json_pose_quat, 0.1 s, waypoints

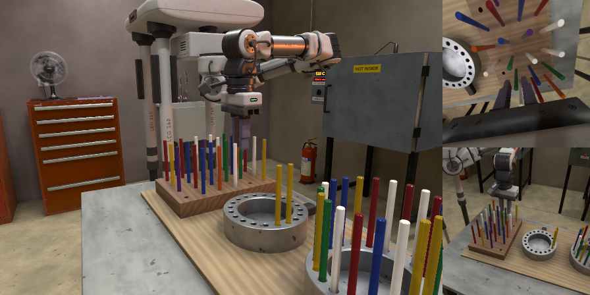R 598 -123 133, 0 0 -100, -100 1 0, 22. Base. Camera 1190 -480 289, -86 45 -23, 46 89 -2
{"arm": {"position": [0.598, -0.123, 0.133], "rotation": [0.000, 0.704, -0.711, -0.001], "gripper": 0.022}, "base": [0.000, 0.000, 0.000]}

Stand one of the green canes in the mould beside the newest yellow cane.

{"arm": {"gripper": 0.000}, "base": [0.001, 0.000, 0.000]}
